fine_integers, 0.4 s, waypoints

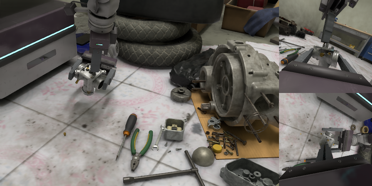R 487 -57 169, -28 15 -95, -54 79 28, 4. L 462 -60 117, 35 -93 5, -92 -34 21, 94. Camera 986 -717 598, -40 75 -53, 87 49 3
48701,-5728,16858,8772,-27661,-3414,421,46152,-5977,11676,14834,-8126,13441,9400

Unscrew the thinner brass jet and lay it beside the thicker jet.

48695,-5722,16855,15780,-25043,-4167,0,46176,-6029,11758,14876,-8189,13417,8400
